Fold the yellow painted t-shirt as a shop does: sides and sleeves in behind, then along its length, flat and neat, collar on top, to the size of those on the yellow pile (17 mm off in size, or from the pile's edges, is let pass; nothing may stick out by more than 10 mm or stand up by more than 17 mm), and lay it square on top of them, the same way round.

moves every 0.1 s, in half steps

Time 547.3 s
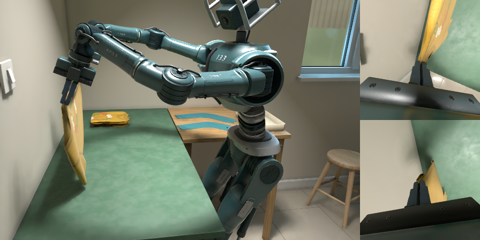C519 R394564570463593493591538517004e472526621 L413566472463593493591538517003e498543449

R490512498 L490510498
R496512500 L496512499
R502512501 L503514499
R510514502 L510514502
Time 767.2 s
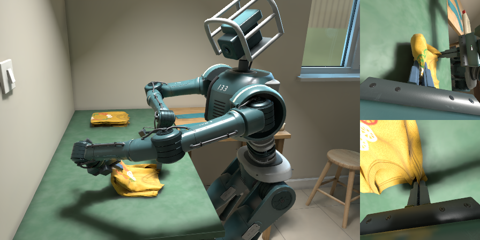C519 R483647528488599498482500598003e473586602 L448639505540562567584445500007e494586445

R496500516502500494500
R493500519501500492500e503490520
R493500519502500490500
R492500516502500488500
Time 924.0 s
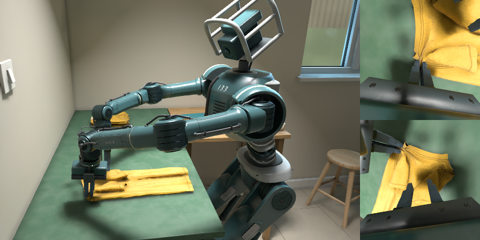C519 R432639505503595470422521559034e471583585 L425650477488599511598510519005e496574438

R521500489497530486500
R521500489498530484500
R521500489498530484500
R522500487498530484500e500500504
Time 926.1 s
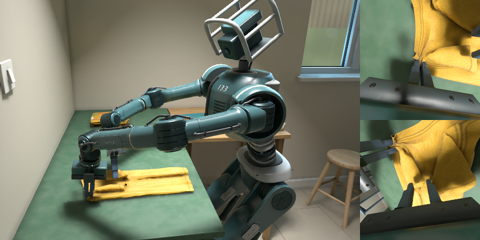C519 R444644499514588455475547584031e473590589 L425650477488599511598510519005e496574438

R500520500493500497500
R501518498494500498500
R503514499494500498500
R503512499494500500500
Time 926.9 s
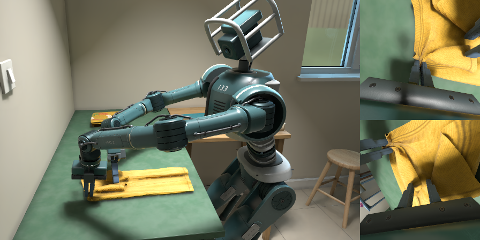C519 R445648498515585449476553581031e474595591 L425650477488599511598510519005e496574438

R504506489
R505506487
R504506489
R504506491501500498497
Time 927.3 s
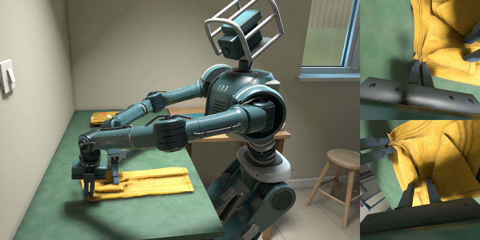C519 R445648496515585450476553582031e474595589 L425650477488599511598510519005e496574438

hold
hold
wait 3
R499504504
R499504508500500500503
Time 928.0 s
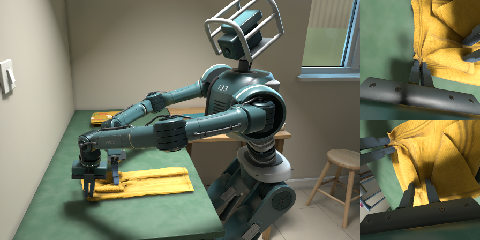C519 R445648495515585450476553582028e474595588 L425650477488599511598510519005e496574438

R498504510
R498506512
R498506512
R498506512
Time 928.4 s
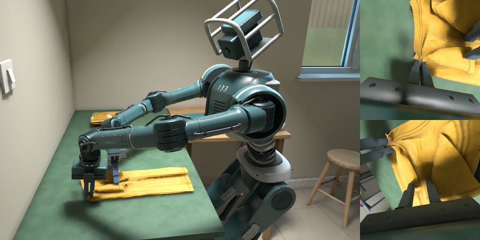C519 R445648497515585449476553581030e474595590 L425650477488599511598510519005e496574438

R497504507
R499502504
R499500502
R499498502
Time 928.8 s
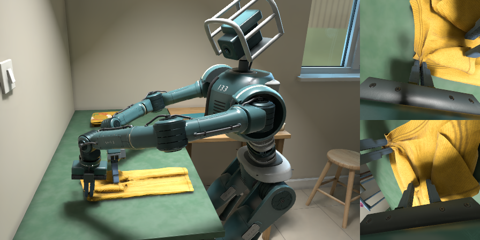C519 R445647498515585450476553582031e474595591 L425650477488599511598510519005e496574438

hold
hold
hold
R501498496500500500503
R503496493
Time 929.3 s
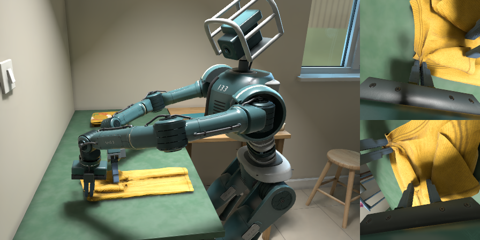C519 R445647498515585450476552582034e474595591 L425650477488599511598510519005e496574438

R504496491
R504498491
R504500491
R504500489
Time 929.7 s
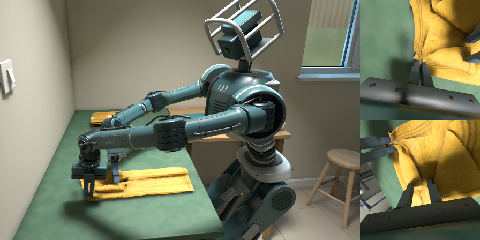C519 R446647496515585450476552582034e474595589 L425650477488599511598510519005e496574438

R504500491e498494493
R503500493500500500497e498494495
R501502496e499498497
R500504500500500500496
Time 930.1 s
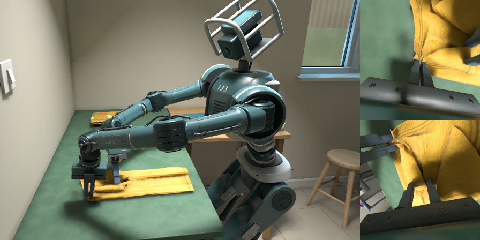C519 R446647494515585450476552582027e474594588 L425650477488599511598510519005e496574438

R499502504
R498502506500500500495
R499502504
R499502502498500499497
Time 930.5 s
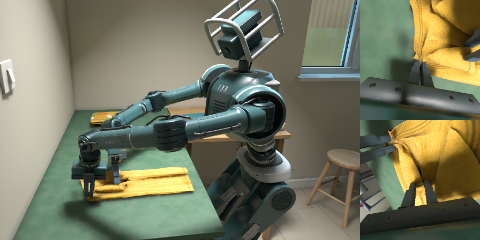C519 R446647495515585450476552582019e474594589 L425650477488599511598510519005e496574438

R499502504
R499502504500500500497
R499502504
R499502502500500500496
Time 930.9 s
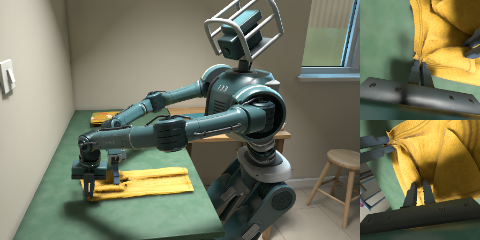C519 R446648496515585449476553581012e474595589 L425650477488599511598510519005e496574438

R499502504
R499502504500500500496
R499504504
R500504506500500500497
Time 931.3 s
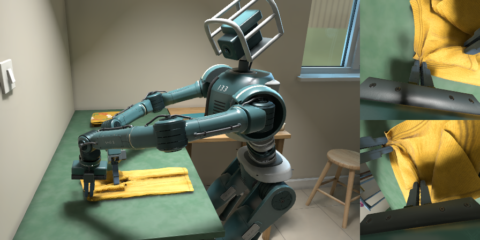C519 R445648497515585449476553581003e474595590 L425650477488599511598510519005e496574438

R498504506
hold
R500502500
hold
R500500500500500500504
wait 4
R499498502502498501500
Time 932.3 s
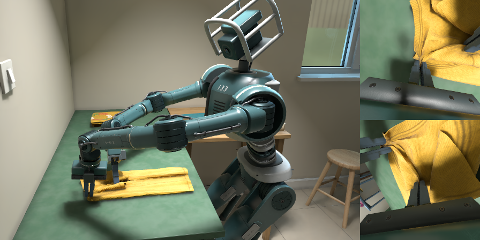C519 R445649497515585449476553581003e474595590 L425650477488599511598510519005e496574438

R499496502504496501500
R497492503503494503500
R494490504505490504500
R493488506505488504500
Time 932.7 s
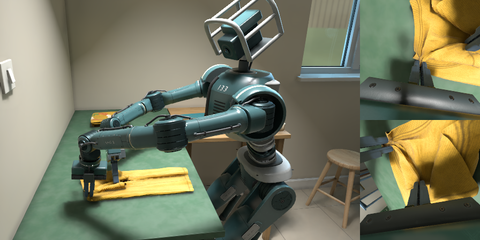C519 R444647498516586452471550581003e474594589 L425650477488599511598510519005e496574438

R494486504507486505500
R492488505506484507500
R491490507506482507500
R491492507505482508500
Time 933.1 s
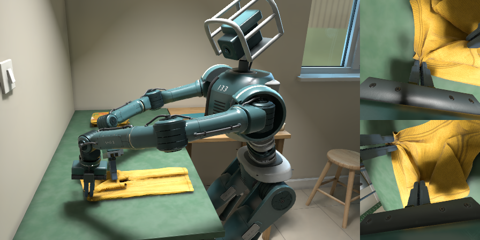C519 R443645499517589458459545579003e473591586 L425650477488599511598510519005e496574438

R489494506507482509500
R486498508507482509500
R486498508505482510500
R486498508505480510500
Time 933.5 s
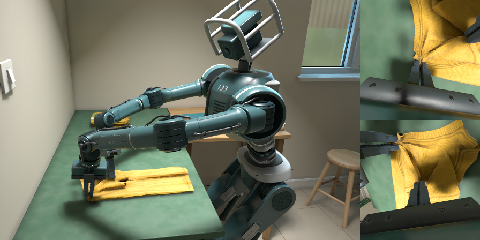C519 R440644501516592464446538575003e472589584 L425650477488599511598510519005e496574438

R486498508505480510500
R486498508505480510500
R485498507505478508500
R485500507505478508500
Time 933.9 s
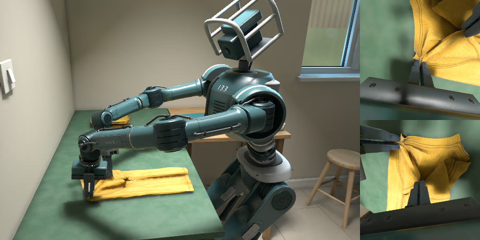C519 R437643502514594470432531566003e472587581 L425650477488599511598510519005e496574438

R485500507505480510500
R485500507503480510500
R485498505503478508500
R485500505503478508500
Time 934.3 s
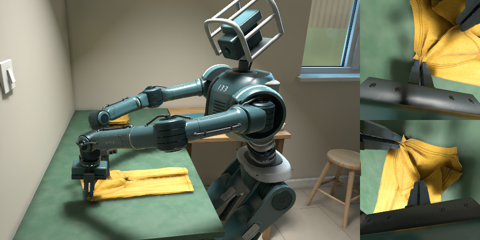C519 R434643504512596475421525555003e472586578 L425650477488599511598510519005e496574438

R486500503503478508500
R486502503503480508500
R483502504503480510500
R483502504501478509500e500490489
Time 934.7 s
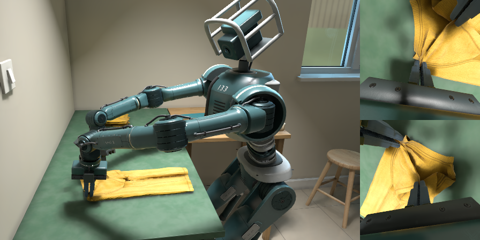C519 R431644505510597479411518543003e473585574 L425650477488599511598510519005e496574438

R486502503501478509500
R484504502502480507500
R484504502503480508500
R486504503503480510500
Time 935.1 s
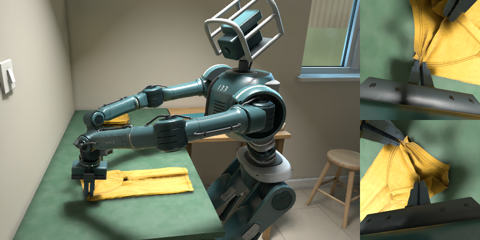C519 R427644505508598482405513528003e473584571 L425650477488599511598510519005e496574438

R486504503501480509500
R486504503500482506500
R489504500500486504500
R494502500500490504500
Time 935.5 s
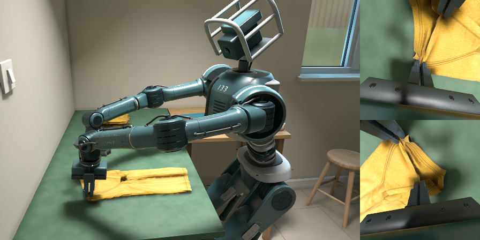C519 R424645506505598483401507515003e474584569 L425650477488599511598510519005e496574438

R496502500501494503500
hold
hold
hold
hold
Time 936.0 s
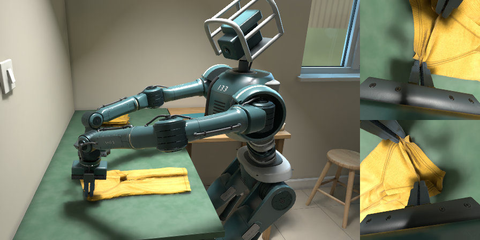C519 R424645506504599483401506513003e474584569 L425650477488599511598510519005e496574438

R502502501
R504504500500502500500
R506506496500506500500
R508506497501506498500
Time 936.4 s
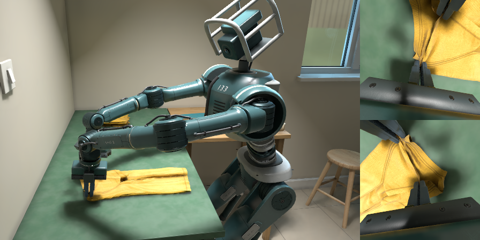C519 R425646505504599483401506516003e474584569 L425650477488599511598510519005e496574438

R508508495501506498500
R508508495501506498500
R508508495500506500500
R510506497500506500500
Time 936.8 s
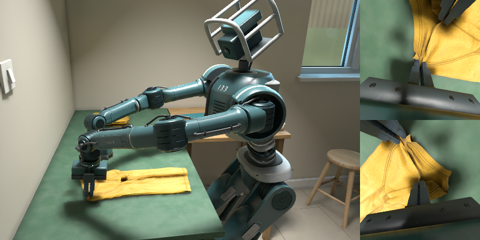C519 R427648504504599484402507520003e474585569 L425650477488599511598510519005e496574438

R507506498500506500500
R505506498501504498500
R503504497
hold
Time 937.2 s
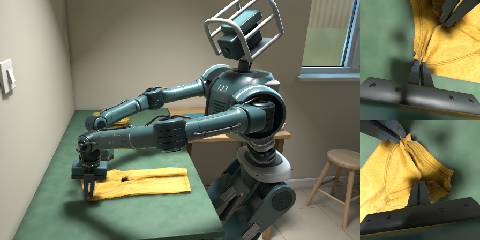C519 R428649504504599484403508522003e474586570 L425650477488599511598510519005e496574438

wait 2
R500500500
R500500500500500500522 L498502499501500503510
L496500499500500504508
L494500498500498506516
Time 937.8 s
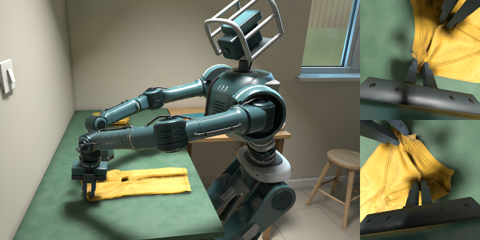C519 R428648504504599484403508522013e474585570 L425650477486598512598511519014e496574438

L492500499497498507500e503490497
R500498500 L494498500498500506500e500490500
R500494500 L496494500
R499488502498502499500 L496490499499500502503
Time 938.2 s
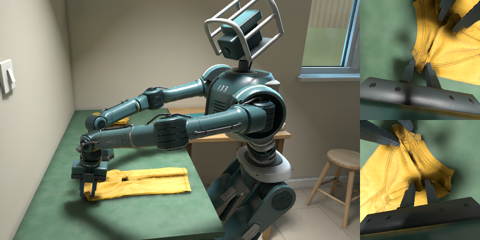C519 R428648504504599484403508522025e474585570 L424650477483598511597515519027e496573437

R499484502498504499500 L499488497
R499480502 L499484497499500502500
R502476501500504500503 L498480499501500503500
R501476503498506499500 L498478499501500503506
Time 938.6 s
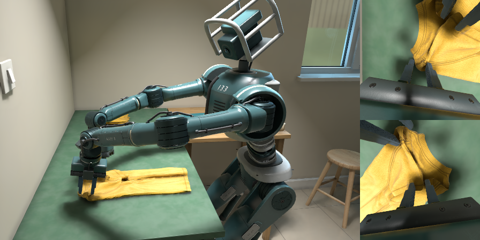C519 R428644504504598483404508525028e473583572 L423646477481598510597517519030e497571436

R501480503499508497500 L499476497499500502500
R501488503499508497500 L499478497499500502500
R501494503499508497500 L501480498499500502500
R502498505497510497500 L501484496499500502505
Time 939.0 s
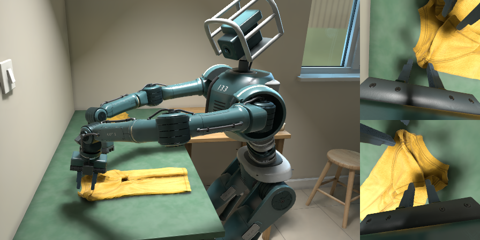C519 R428641505505598482405510530028e472582574 L423642476479597510596518519036e498569435

R503500508497512497500e495494518 L500486496
R503502508497512497500 L500488496500500500503
R503500510497514497500 L502490494
R503500510497514497503 L503490493
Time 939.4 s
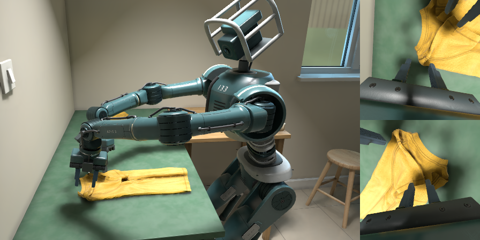C519 R429641507505598479409513539028e472582578 L423639475479597510596519519044e498567434

R503500510496516494500 L504492491
R504502512496516494500 L504492489500500500504
R506502513496518494500 L506492485
R505500515496518494500 L506490483e506490490
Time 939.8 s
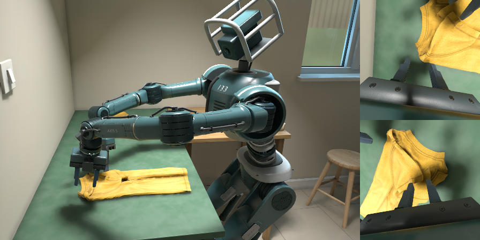C519 R430641509506597475415518549031e471583583 L424637473479597510596519519048e500567432

R505500515497520492500 L506492483502500501500e509490486
R504500517495522492500 L507492481502500501505
R506500517495522492500 L509494478
R508500518495522492500 L509494476501500498500
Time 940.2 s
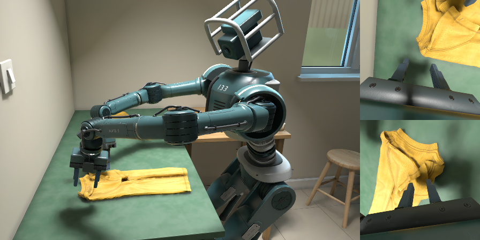C519 R431641513508595471425525561031e471584589 L426635469479597511596519520053e502565428

R508500518495522490500 L510496474
R507502520494524489500 L510496474503500499503
R507502520494526489500 L511494472
R507500522494526487500 L513496471
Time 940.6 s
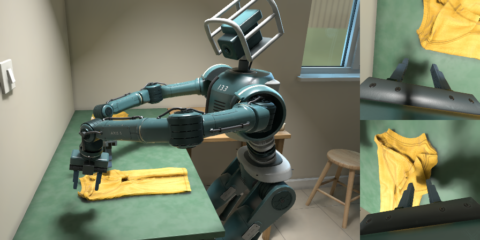C519 R432641517509593465440533572031e472586597 L428634463480597512596518520056e506565424

R509500523495526485500 L513496471501500498500
R508502524495528485500 L511498470501502498503
R507502522495526485500 L511498470503500499500
R507502522496524488500 L513498471503500499500
